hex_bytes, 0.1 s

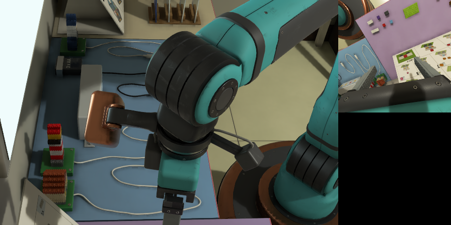R 50 561 418, -1 100 0, -12 0 -99, 103. Camera 827, 5 68 73, 100 -8 0

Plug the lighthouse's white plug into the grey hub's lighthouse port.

8076E58137E17BC63322E
